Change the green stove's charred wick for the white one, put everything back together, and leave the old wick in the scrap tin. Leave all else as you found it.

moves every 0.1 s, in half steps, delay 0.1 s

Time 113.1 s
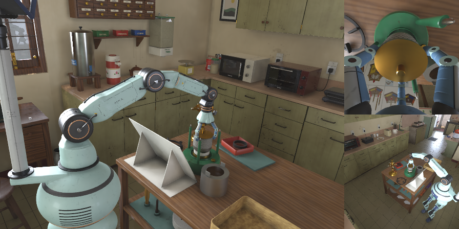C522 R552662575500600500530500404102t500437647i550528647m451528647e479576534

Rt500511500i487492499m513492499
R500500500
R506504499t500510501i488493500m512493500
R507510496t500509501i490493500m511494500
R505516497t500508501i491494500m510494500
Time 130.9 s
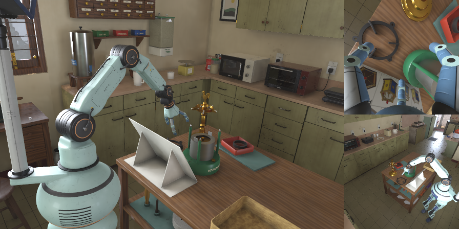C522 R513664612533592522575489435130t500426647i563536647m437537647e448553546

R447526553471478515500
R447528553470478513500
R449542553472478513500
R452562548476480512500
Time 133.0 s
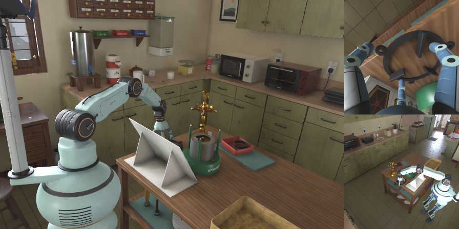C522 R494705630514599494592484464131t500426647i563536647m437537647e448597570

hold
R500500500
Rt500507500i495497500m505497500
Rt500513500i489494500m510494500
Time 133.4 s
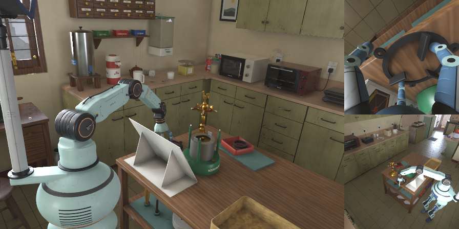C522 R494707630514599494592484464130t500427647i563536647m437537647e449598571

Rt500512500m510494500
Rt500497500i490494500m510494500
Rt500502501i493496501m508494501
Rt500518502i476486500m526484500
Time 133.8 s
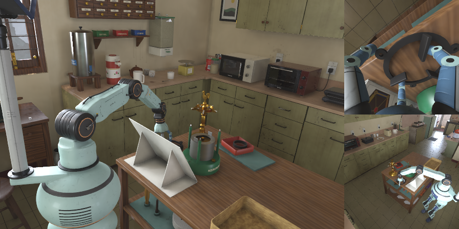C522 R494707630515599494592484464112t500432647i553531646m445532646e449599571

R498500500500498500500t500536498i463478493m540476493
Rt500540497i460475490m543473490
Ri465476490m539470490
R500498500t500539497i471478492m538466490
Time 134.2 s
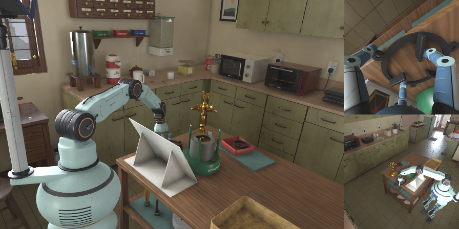C522 R494707630514599495592485465101t500434647i542527647m451534647e449598571

Rm537465489
Rt500536498i473479493m535466490
Rt500533499i476482494m530467492
R500496500t500530500i481484496m526468494
R500480500t500528500i484485497m523469495
R500458500t500527500i486487497m522470495
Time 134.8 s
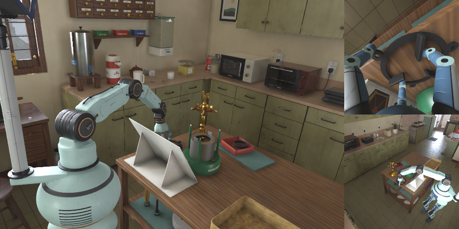C522 R494707630514599495592485465102t500431647i542525647m450531647e449598571

R500428500i488488498m521472496
R500402500t499528501i490489498m520473496
R500388500t499527501i491489498m520473496
R500386500i493490498m519473496
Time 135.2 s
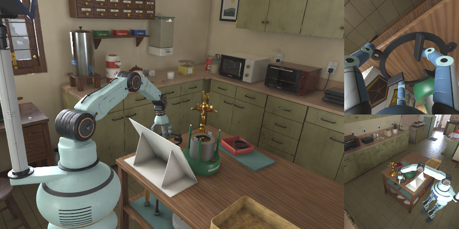C522 R494690630514599495592485465102t500430646i542524648m449529647e448588569

R500386500i493490499
R502386500
R507388494500502498500t499528502i494490499m519473496
R516390488500504498500
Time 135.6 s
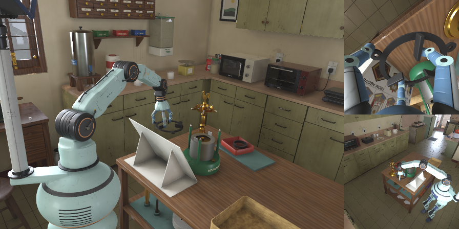C522 R494666630514599495592485465103t500429646i542524648m449528647e445574564

R533408472498510500500t499528501i494489498
R553422455498514500500t499530501i494489498m520473495
R570450439498518498500
R578472431498520498500
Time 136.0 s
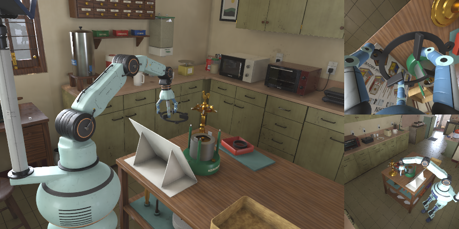C522 R503648622513599494589485457103t500429646i543523648m449528647e447565558

R580486428498522498500
R583488425498522498500t499530501i494488498m520474496
R581488426498520498500t499530501i495488498
R581488426498520498500t499530501
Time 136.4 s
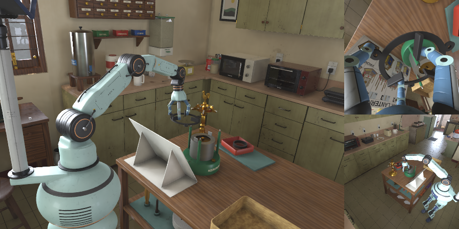C522 R520645606512599491581485444103t500429646i543522648m449528647e455563551

R582488428498522498500t499530501i495488498m520474496
R580490428500522498500t499531501
R578496431498520498500t498531501i496488498
R567502442498516498500t498531501
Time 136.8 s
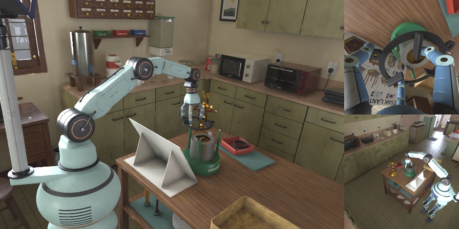C522 R538643590510599489571485431103t500428646i544522648m449528648e464565544

R539518464498510498500t498531501
R513526487t498532501i495488498m520474495
R500520500t498532501
Rt498532501m521473495
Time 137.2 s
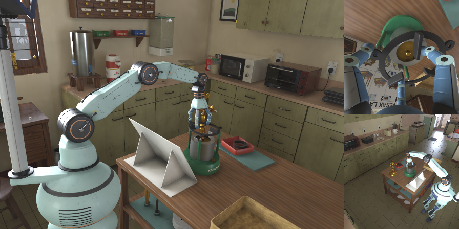C522 R545648583509599488567485427103t500428646i545521648m450528648e471570541

R498498500t498532501i495487498
Rt498533501i494487498
Rt498533501m522472495
Rt498534501
R500498502499504496500t498534501
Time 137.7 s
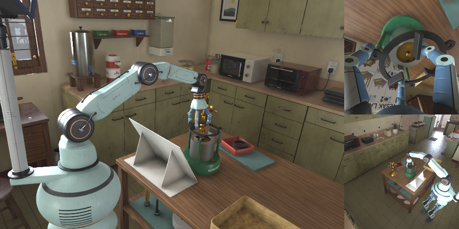C522 R545648583509599488567485427103t500428646i545521648m450528648e470570541

R502502502499508494500t498534501i494487498
R500504502499510494500t498534501
R500508502499508496500t498534501
R500512502t498534501
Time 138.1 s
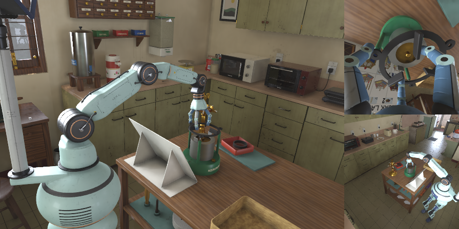C522 R546649584511599487563483424103t500428646i545520648m451528648e470570541

R500514500t498535501m522472494
R500514500498500498500t498534501i494487498
R502516502t498534501
R502510502t498534501
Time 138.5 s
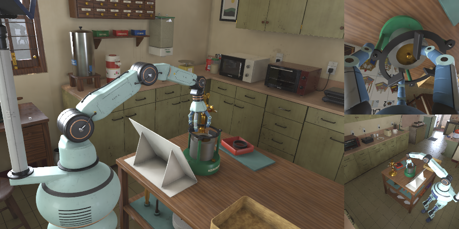C522 R546652584512598487562482423103t500428646i545520648m451528648e470571542

Rt498534501
Rt498534501i495487498m522473495
Rt498534501i496487498m521473495
R500504500500500500500t498525503i497490499m519483498
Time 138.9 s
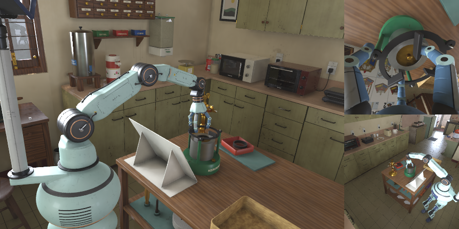C522 R546654584512598486561482423103t500428646i545520647m450528648e471572542

Rt499508502i499497500m505493500
Rt500499500i501500500m499500500
Rt500497499i502501500m497501500
Rt500496499i504502500m495502500
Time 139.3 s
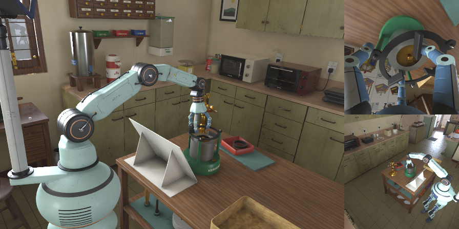C522 R546654584512598487561482423106t500427646i546521648m450530648e471571542

Rt500490499i522516499m484508499
Rt500494500i518515499m484508499
Rt500501501m492505498
Rt500506502i502504499m499501499
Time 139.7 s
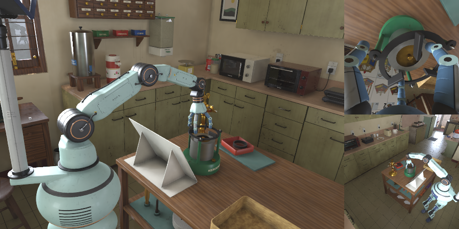C522 R546654584512598486561482423135t500418645i563533648m436536648e471572542

Rt500505501
R500496500t500503501i500501500
R500480500
R500462500t500501500
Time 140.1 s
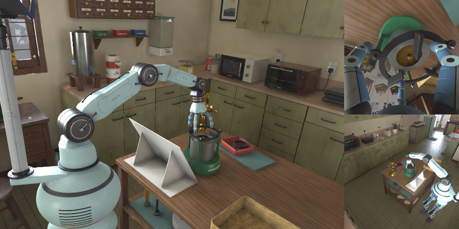C522 R546653584512598486561482423134t500424647i565537647m435537647e471572542

R500444500502500500500
R499432496503500497500
R493430485512502489500
R486438474521502483500
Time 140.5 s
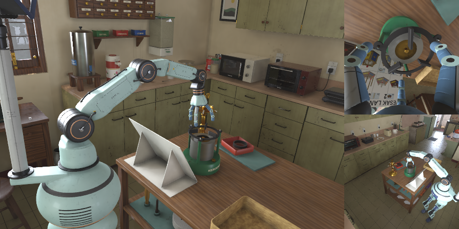C522 R546641583514598489561482423134t500425647i565537647m435537647e469567540

R482448467526502478500
R482456465528504477500
R482460465530504477500
R480462468530504477500
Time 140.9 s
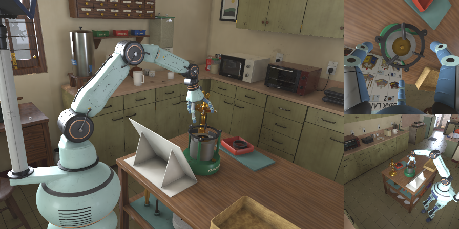C522 R542630577531595507557488418134t500425646i565537647m435537647e456546529

R480462466528504477500
R482462467528504477500
R485464469526504478500
R485468473524502478500
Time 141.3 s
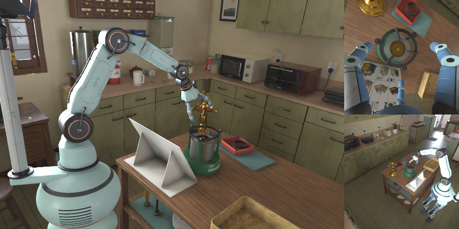C522 R539621570547584525553496415134t500425646i565537647m435537647e442533518

R489476480517502486500
R493484487510502491500
R497492495505500495500
R499498496502500498500
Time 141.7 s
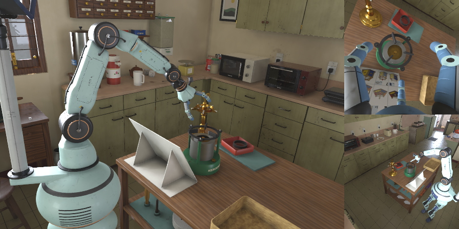C522 R537616567556576534551500414134t500425646i565537647m435537647e434527512

hold
hold
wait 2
R500500500502500500500
hold
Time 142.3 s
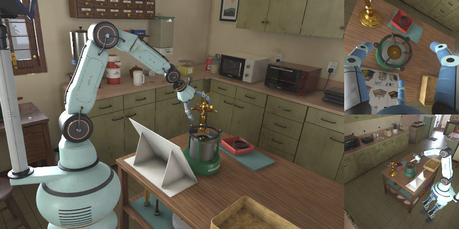C522 R537616566557575534551500414134t500425646i565537647m435537647e433527511

R500500500500500500500
hold
hold
hold
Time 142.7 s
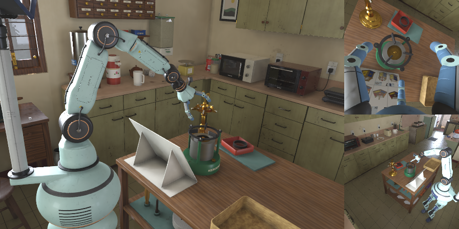C522 R537616566557575534551500414134t500425646i565537647m435537647e433527511

hold
hold
hold
hold
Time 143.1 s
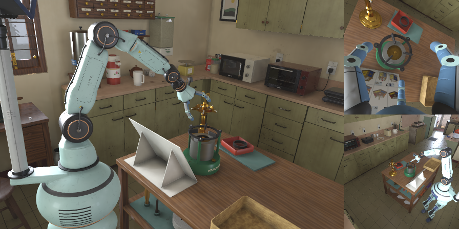C522 R537616566557575534551500414134t500425646i565537647m435537647e433527511

hold
hold
hold
hold
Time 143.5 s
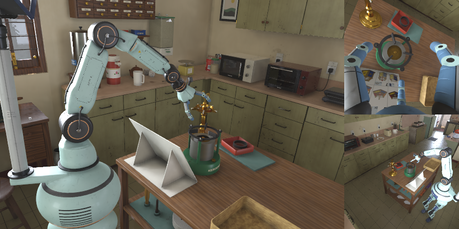C522 R537616566557575534551500414134t500425646i565537647m435537647e433527511

done
